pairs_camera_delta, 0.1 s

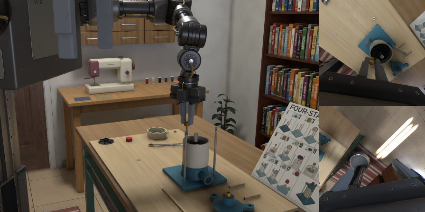R -94 -83 472, 0 97 26, -22 25 -94, 110. L 94 49 1207, -1 97 26, 81 16 -56, 18. Base. Camera 579, 0 -97 -26

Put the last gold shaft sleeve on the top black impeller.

R: position x=+0 y=+0 z=+0 rotation rx=+0.0 ry=+0.0 rz=-0.1 | L: position x=+26 y=+2 z=-13 rotation rx=+0.0 ry=+0.6 rz=+0.1 grip=-2 | base forward=+0 left=+0 turn_left=+0.0
